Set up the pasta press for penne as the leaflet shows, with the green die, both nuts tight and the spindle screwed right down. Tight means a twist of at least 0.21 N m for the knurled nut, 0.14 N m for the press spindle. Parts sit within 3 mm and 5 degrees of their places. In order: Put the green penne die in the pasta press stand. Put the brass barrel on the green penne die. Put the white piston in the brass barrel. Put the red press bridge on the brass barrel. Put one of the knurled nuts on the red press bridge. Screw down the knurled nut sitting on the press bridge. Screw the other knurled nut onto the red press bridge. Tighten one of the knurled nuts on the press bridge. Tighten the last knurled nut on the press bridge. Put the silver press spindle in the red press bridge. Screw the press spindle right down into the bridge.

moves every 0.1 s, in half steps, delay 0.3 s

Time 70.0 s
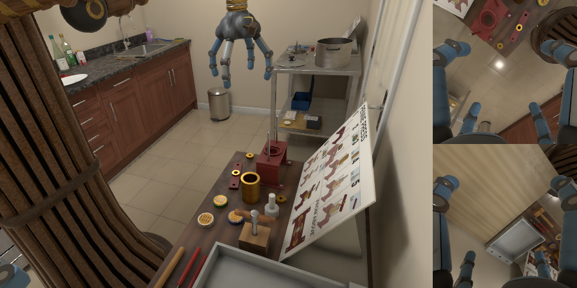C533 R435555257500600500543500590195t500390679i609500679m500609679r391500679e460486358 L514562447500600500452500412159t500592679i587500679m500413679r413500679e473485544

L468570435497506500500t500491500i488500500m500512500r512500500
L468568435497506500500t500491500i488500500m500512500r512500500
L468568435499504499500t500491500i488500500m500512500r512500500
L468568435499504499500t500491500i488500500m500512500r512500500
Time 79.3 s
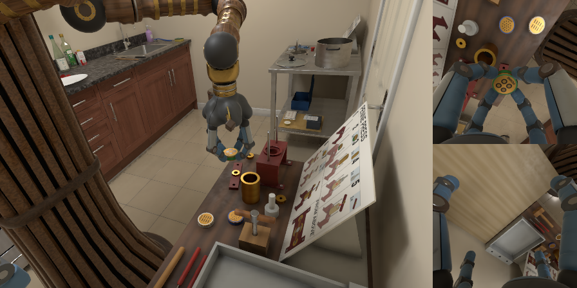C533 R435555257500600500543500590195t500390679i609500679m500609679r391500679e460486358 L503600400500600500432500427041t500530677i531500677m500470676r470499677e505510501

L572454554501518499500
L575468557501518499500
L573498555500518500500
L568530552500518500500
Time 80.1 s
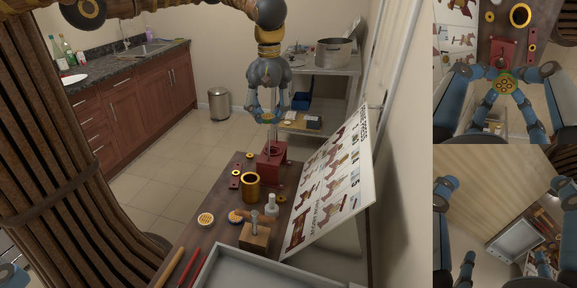C533 R435555258500600500543500590195t500390679i609500679m500609679r391500679e460485358 L534589424499600500414499449041t500530677i530500677m500470677r469500677e497500519

L497564500500516497500
L495548497500512497500
L496530498
L496514498
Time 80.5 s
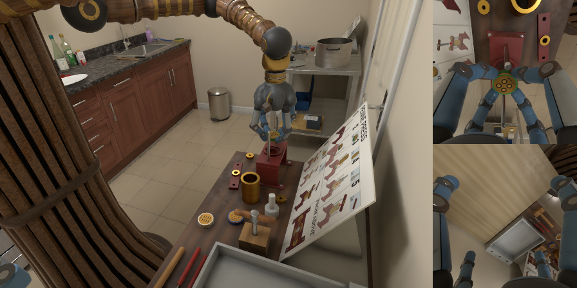C533 R435555257500600500543500590195t500390679i609500679m500609679r391500679e460486358 L538608427499600500408499461041t500530677i530500677m500470677r469500677e496511519

hold
hold
hold
hold
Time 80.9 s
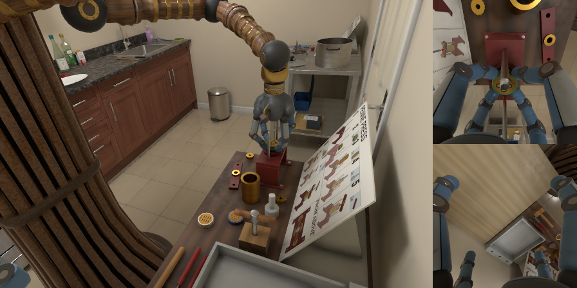C533 R435555257500600500543500590195t500390679i609500679m500609679r391500679e460485358 L538615426500600500406500465041t500530677i530500677m500470677r469500677e497515518

L499498499
L499500499
L497502500
L497504500
L497508500
L497510497
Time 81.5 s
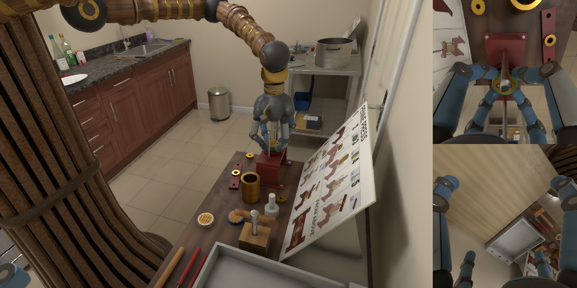C533 R435555257500600500543500590195t500390679i609500679m500609679r391500679e460485358 L538615426500600500406500465041t500530677i530500677m500470677r469500677e497516518

L497506497
L497502500
hold
hold
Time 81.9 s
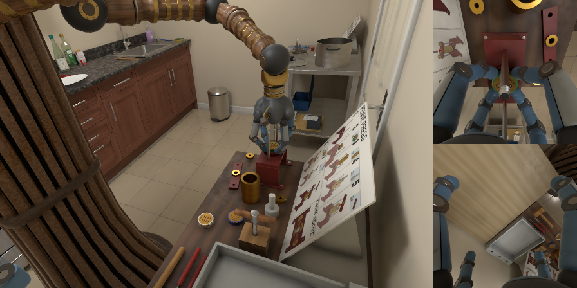C533 R435555258500600500543500590195t500390679i609500679m500609679r391500679e460485358 L538617426500600500406500465041t500530677i530500677m500470677r469500677e497517518

Lt500486493i480500490m499521489r521502489
L497496500t500495498i493500497m500507497r508501497
Lt500501500i501500500m500499500r499500500
L496492498t500501500r499500500
L496486498t500501500i501500500m500498500r498500500
L497476497t500502500i501500500m500498500r498500500
L497456497t500506500i507500500m500493500r494500500
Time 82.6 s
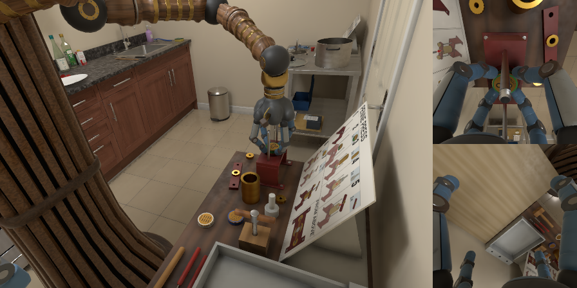C533 R435555257500600500543500590195t500390679i609500679m500609679r391500679e460485358 L538618426500600500406500465043t500532678i532500677m500469677r469500677e497517518

L496436496t500511500i512500501m500489501r489500501
L491418492t500510500i511500501m500490501r490500501
L487406485t500507501m500493501r492500501e504458496
L477404475i504500501m500496501
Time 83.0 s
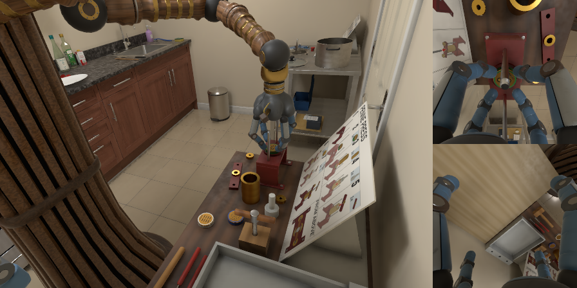C533 R435555257500600500543500590195t500390679i609500679m500609679r391500679e460485358 L538612426500600500406500465050t500535678i534500677m500466677r465500677e497514518

L469410463
L459424448
L448444433501502501500
L442474426
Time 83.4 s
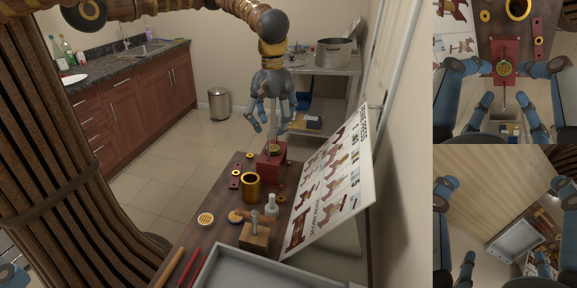C533 R435555258500600500543500590195t500390679i609500679m500609679r391500679e460486358 L535593423501600500406500465070t500545679i544500678m500456678r455500679e497503519

L440502424
L448536436
L459566448
L472586466
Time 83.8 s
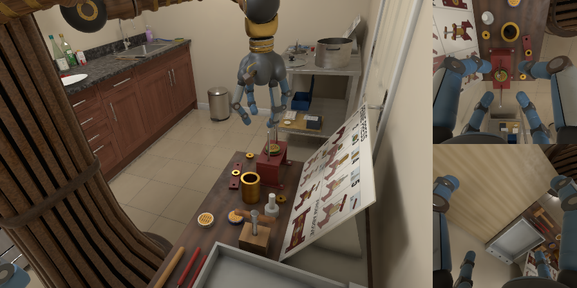C533 R435555257500600500543500590195t500390679i609500679m500609679r391500679e460486358 L527581412501600500406501466071t500545679i546500679m500455679r454500679e501496510

L483594481
L489592491e504564486
L492582497e499564493
L496566498e499548493
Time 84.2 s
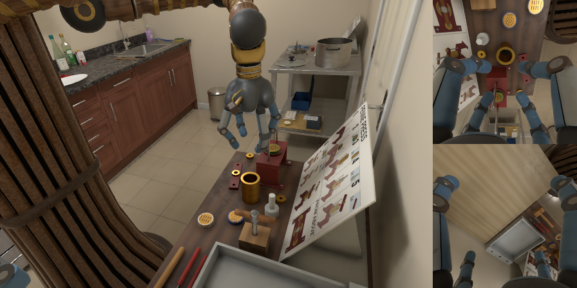C533 R435555257500600500543500590195t500390679i609500679m500609679r391500679e460486358 L517594398500600501406500465071t500546679i546500679m500455679r454500679e506504499

L497550500
L496532498
L499514499
L497504500
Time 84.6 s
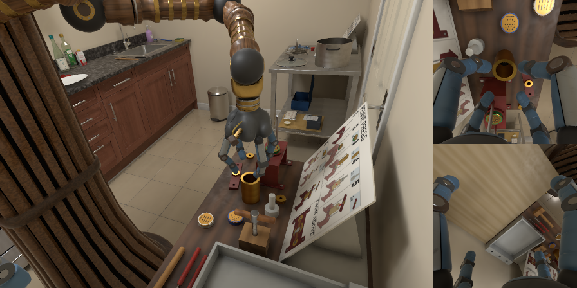C533 R435555258500600500543500590195t500390679i609500679m500609679r391500679e460485358 L515611397500600501406500465071t500546679i546500679m500455679r454500679e507516497

hold
hold
hold
L497506500
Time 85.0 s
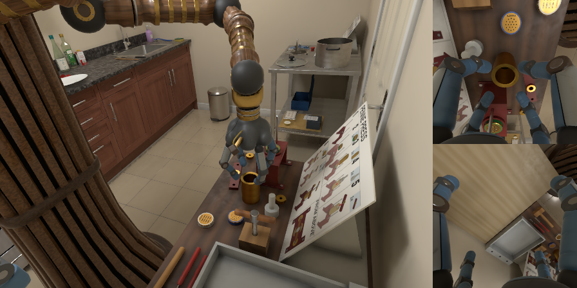C533 R435555257500600500543500590195t500390679i609500679m500609679r391500679e460486358 L516618396500600500406500466071t500546679i546500679m500455679r454500679e507518496

L497516500
L496524498
L497528497
L499526499
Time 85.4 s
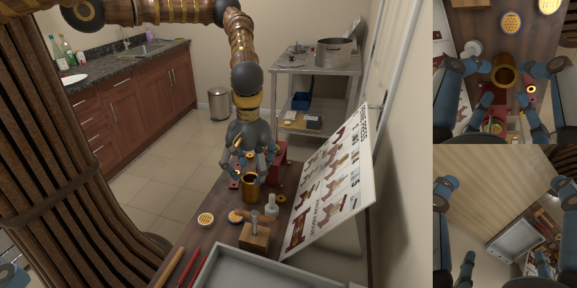C533 R435555257500600500543500590195t500390679i609500679m500609679r391500679e460486358 L515619397500600500406500466071t500546679i546500679m500455679r454500679e507519496

L497520500
L497512500
L497506500
L497502500
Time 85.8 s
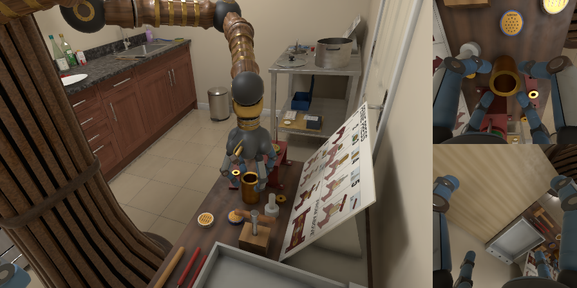C533 R435555257500600500543500590195t500390679i609500679m500609679r391500679e460486358 L515625396500600500406500466071t500546679i546500679m500455679r454500679e506522495

hold
hold
Lt500497500i497500500m500502500r502500500
Lt500492500i492500500m500508500r508500500
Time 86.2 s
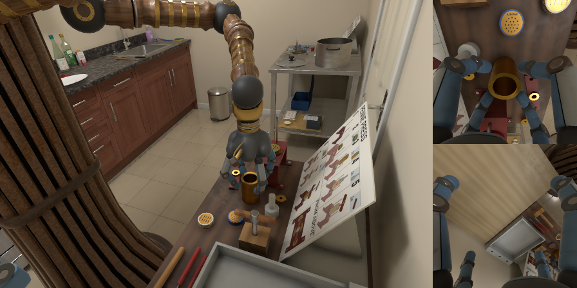C533 R435555257500600500543500590195t500390679i609500679m500609679r391500679e460486358 L515627396500600500406500466071t500546679i546500679m500455679r454500679e506523495

Lt500489500i488500500m500511500r511500500
Lt500497499i495500499m500505499r505500499
Lt500490496i485500494m500515494r515500494
Lt500483492i475500488m500524489r523500489
Lt500479491i470500485m500529486r528500486
Lt500480491r528500486
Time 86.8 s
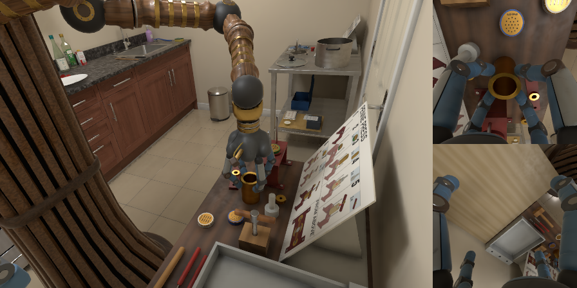C533 R435555257500600500543500590195t500390679i609500679m500609679r391500679e460486358 L515627396500600500406500466055t500537679i537500679m500463679r463500679e506523495

Li471500485m500528486
L497490500
L497480500
L499458499
L499436499
L496410498t500481491i472500486m501527487r527500487
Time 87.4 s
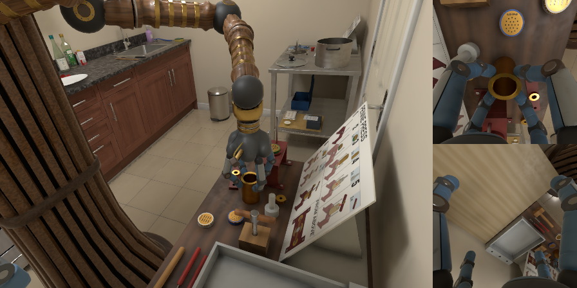C533 R435555257500600500543500590195t500390679i609500679m500609679r391500679e460486358 L515627397500600500406500466050t500535678i535500678m500465677r465500677e506523495

L496396498e502452509
L499392501500500500500e499452514
L503396506e498448515
Re500502497 L508396512e496444514
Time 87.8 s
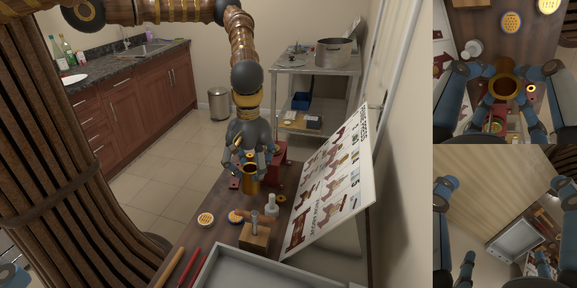C533 R435555257500600500543500590195t500390679i609500679m500609679r391500679e460486358 L516615397500600500406500465050t500535678i535500678m500465677r465500677e507516497

L510398518t500482491r526500487e493444517
L517402525e489446523
L524406532
L532416544
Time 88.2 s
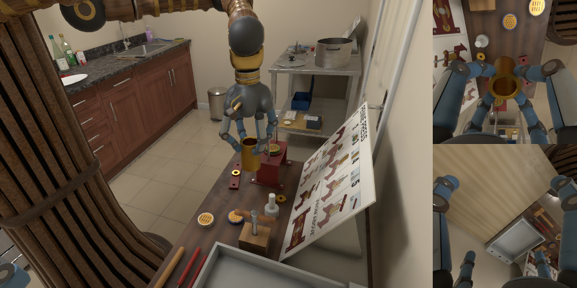C533 R435555257500600500543500590195t500390679i609500679m500609679r391500679e460485358 L517593398500600500406500466050t500535678i535500678m500465677r465500677e506504501

L540426553
L546442563
L550464568
L549502564
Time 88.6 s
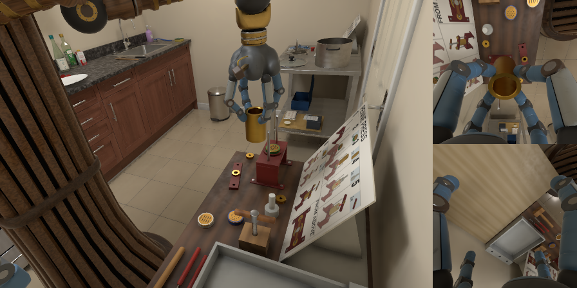C533 R435555257500600500543500590195t500390679i609500679m500609679r391500679e460485358 L522573406500600500406500466050t500535678i535500678m500465677r465500677e502493508

L539542556
L526572538
L512584519
L503582506
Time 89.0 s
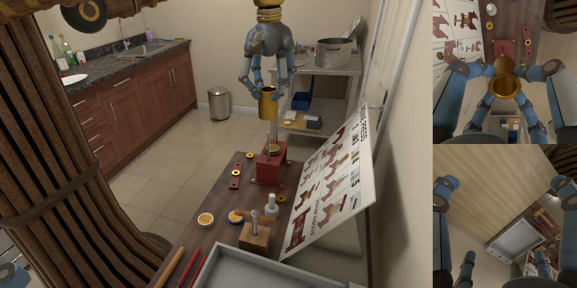C533 R435554258500600500543500590195t500390679i609500679m500609679r391500679e460485358 L533567420500600499406500466050t500535678i535500678m500465677r465500677e496490518

L499574501
L496558498i473499486m500526487
L496542498
L494524500
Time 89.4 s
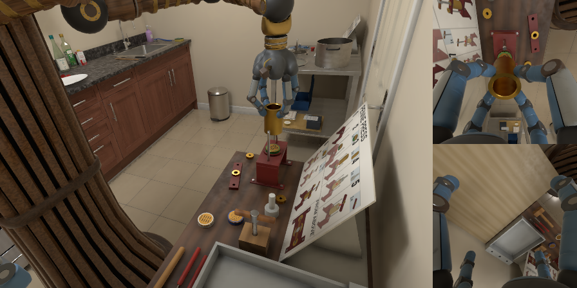C533 R435555257500600500543500590195t500390679i609500679m500609679r391500679e460485358 L538586426499600500406499465050t500535678i535500678m500465677r465500677e496500521

L497508500
hold
hold
hold
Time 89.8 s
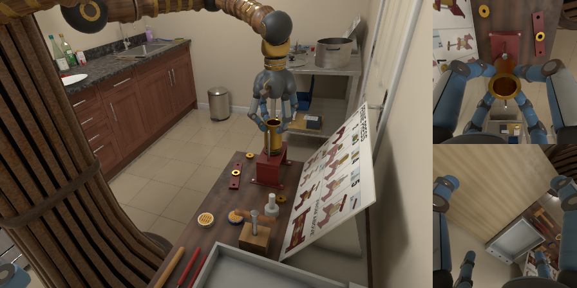C533 R435555257500600500543500590195t500390679i609500679m500609679r391500679e460485358 L538597426500600500406500466050t500535678i535500678m500465677r465500677e496506520

hold
L496494501
L494496500
L494500500
L496502498
L497506500
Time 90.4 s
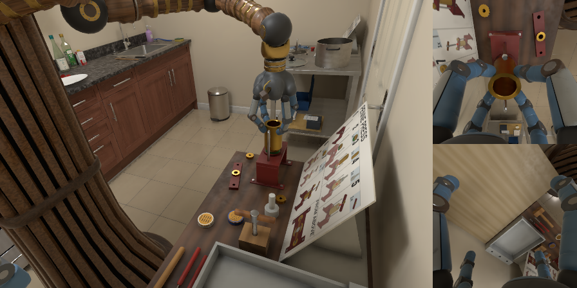C533 R435555257500600500543500590195t500390679i609500679m500609679r391500679e460485358 L538598427500600500406500466050t500535678i535500678m500465677r465500677e496507520

L497508500
L497506500
L497500497
L496496498
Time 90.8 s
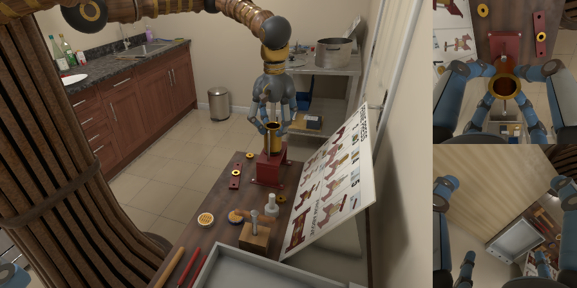C533 R435555257500600500543500590195t500390679i609500679m500609679r391500679e460485358 L538600427500600500406500466050t500535678i535500678m500465677r465500677e496508520

hold
hold
L496500498t500491496i486500494m500514494r514500494
Lt500500501i499500500m500501500r501500500
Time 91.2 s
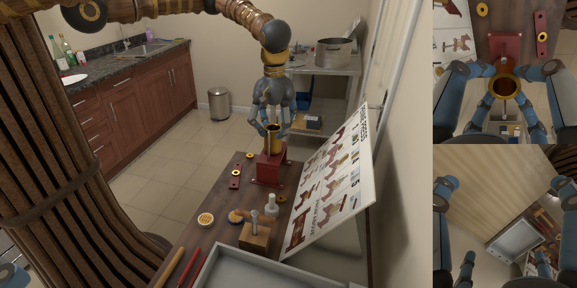C533 R435555258500600500543500590195t500390679i609500679m500609679r391500679e460485358 L538602427500600500406500466050t500535677i535500678m500465677r465500677e496509520

L496498498t500501500i501500500m500499500r499500500
L497496500t500502500i501500500m500499500r499500500
L497488500t500502499i502500499m500499499r499500499
L497478500t500502500i502500500m500498500r498500500
L496458498t500505500i506500500m500494500r494500500
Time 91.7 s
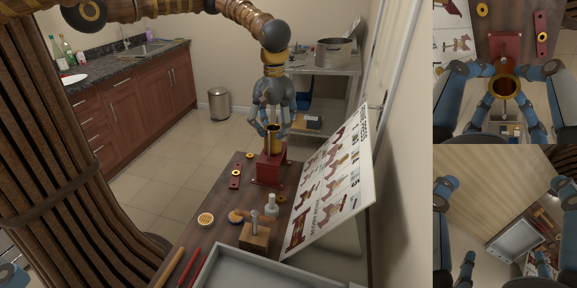C533 R435555258500600500543500590195t500390679i609500679m500609679r391500679e460486358 L538602427500600500406500466054t500536678i537500678m500462678r463500678e496509520

L496438493t500506501m500494501r493500501e503480497
L492430473e511474482
L486434448i502500501
L483458424
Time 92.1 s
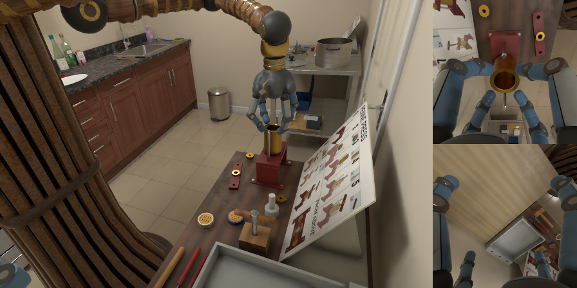C533 R435555257500600500543500590195t500390679i609500679m500609679r391500679e460486358 L538597427500600500406500466059t500539678i540500678m500460678r461500678e496506520

L480486405t500501500
L480500400
L479504401
L476504404
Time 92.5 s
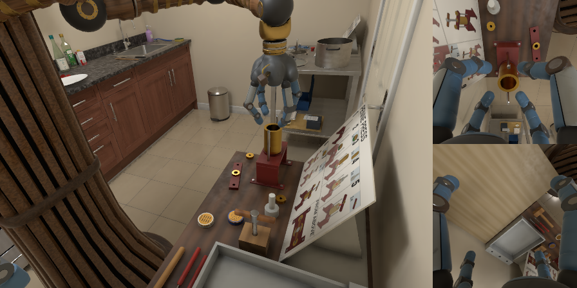C533 R435555257500600500543500590195t500390679i609500679m500609679r391500679e460485358 L535584414500600500406500465068t500544679i544500679m500456678r456500678e500500514

L477508405
L479528414
L483552430
L490576458
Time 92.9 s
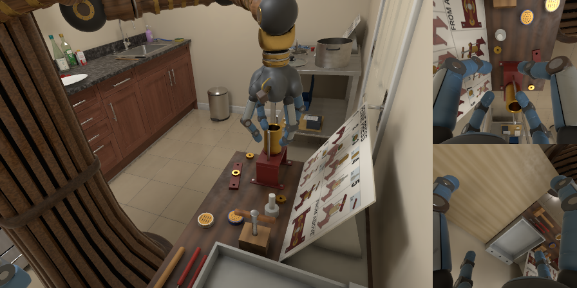C533 R435555257500600500543500590195t500390679i609500679m500609679r391500679e460485358 L531585392500600500406500465069t500545679i544500679m500456678r456500678e508501495

L495590483497500500500e501566480
L496592498
L497584503
L497566503
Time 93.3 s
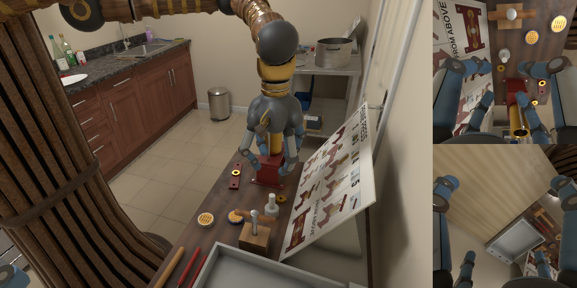C533 R435555257500600500543500590195t500390679i609500679m500609679r391500679e460485358 L529599379500600501406500465069t500545679i544500679m500456678r456500678e512507480

L496550501
L497530500
L499514499
L497504500
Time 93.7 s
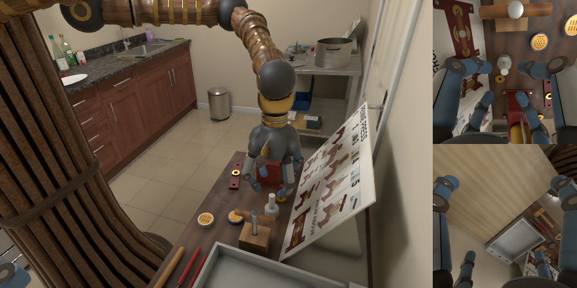C533 R435555258500600500543500590195t500390679i609500679m500609679r391500679e460485358 L529615379499600500406499465069t500545679i544500679m500456679r456500678e511519478

hold
hold
hold
L499510499t500495500i494500499m500505500r504500500
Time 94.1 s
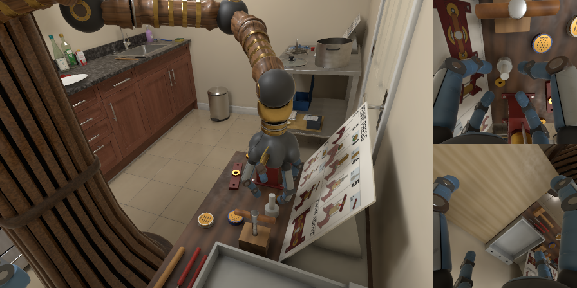C533 R435555257500600500543500590195t500390679i609500679m500609679r391500679e460485358 L529620379499600500406499465069t500545679i544500679m500456679r456500678e511521478

L497520500t500490501i488500500m500510501r510500501
L497526500t500489500i488500500m500511500r511500500
L497526500t500488500i488500500m500512500r512500500
L497520500t500496498i496500498m500505498r504500498
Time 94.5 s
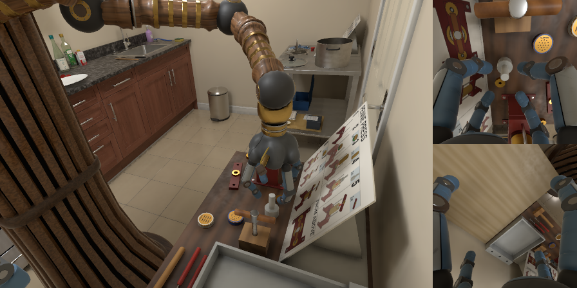C533 R435555257500600500543500590195t500390679i609500679m500609679r391500679e460485358 L529622379499600500406499465064t500542679i542500679m500458679r457500678e511522478

L497510500t500490496i486500494m500514494r513500494
L497504500t500498500i498500500m500503500r503500500
Lt500496499i494500498m500506498r506500498
Lt500491496i487500494m500514494r513500494
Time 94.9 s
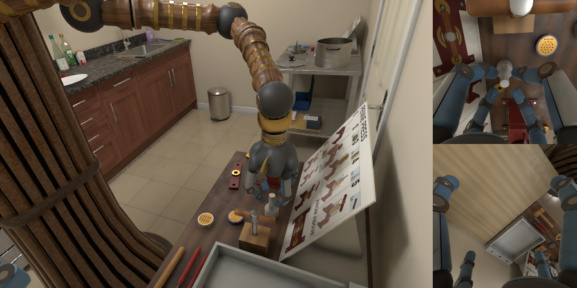C533 R435555257500600500543500590195t500390679i609500679m500609679r391500679e460485358 L529627379499600500406499465041t500530678i530500678m500470678r469500678e510525477

Lt500501501i503500502m500498502r499500502
Lt500500501i499500500m500501500r501500500
Lt500504504i506500505m500494505r493500505
Lt500495502i496500503m500504503r502500503
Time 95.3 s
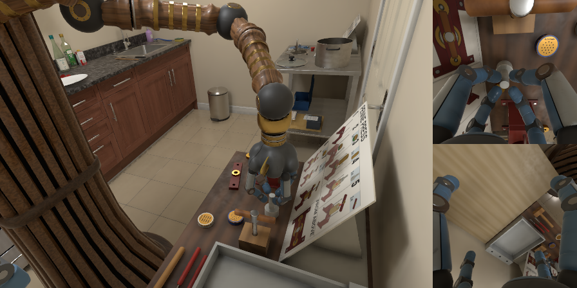C533 R435555257500600500543500590195t500390679i609500679m500609679r391500679e460485358 L529627379500600500406499465026t500524676i522500675m500478675r477500675e510525477

Lt500491502i493500503m500507503r506500503
Lt500490500i491500500m500509500r510500501
Lr506500499
Lt500498499i497500499m500503499r504500499
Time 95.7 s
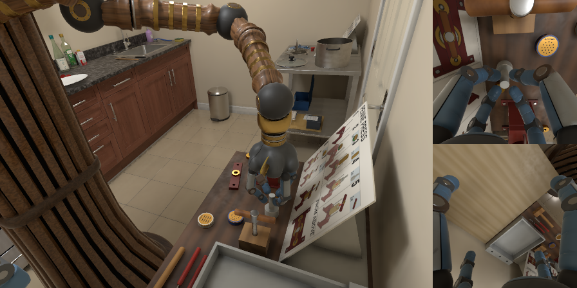C533 R435555257500600500543500590195t500390679i609500679m500609679r391500679e460485358 L529627379500600500406499465025t500523679i522500679m500478679r476500679e510525477

Lt500493496i489500494m500512494r509500495
Lt500488493i483500490m500518489r515500491
L497498500501500499500t500491495i487500492m501514492r511500493
L497496500i488500494
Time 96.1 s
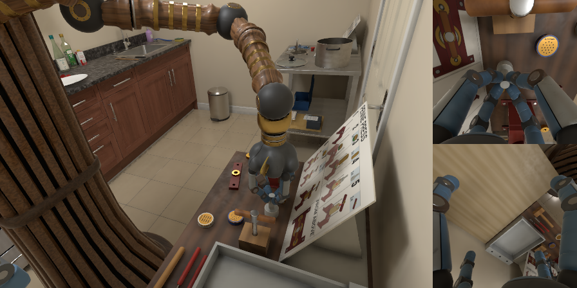C533 R435555257500600500543500590195t500390679i609500679m500609679r391500679e460485358 L529627379500600500406499465014t500517679i517500680m500483680r482500679e510525477

L497490500i488500494
L497480500i487500493
L497460500
L499438499
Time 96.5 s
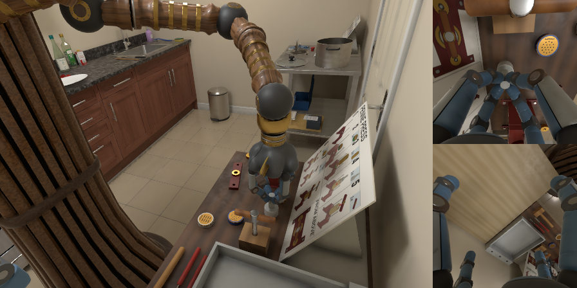C533 R435555257500600500543500590195t500390679i609500679m500609679r391500679e460485358 L529627379500600500406500465012t500516679i516500679m500484679r483500678e510525477

L497416500
L497400503t500490495i486500492m501515492r511500494e504456507
L500394506
L501394513t500489494i484500491m501517491r513500493
